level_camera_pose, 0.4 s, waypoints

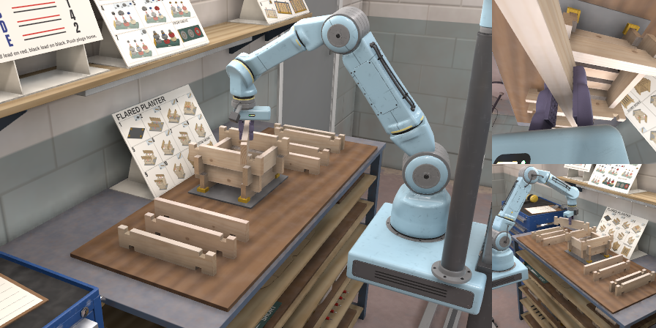R -6 560 1553, 0 100 0, -100 0 6, 16. Base. Camera 795, 0 39 92, 100 0 0
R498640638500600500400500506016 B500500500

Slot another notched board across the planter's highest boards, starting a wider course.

R510642654500600500406500535000
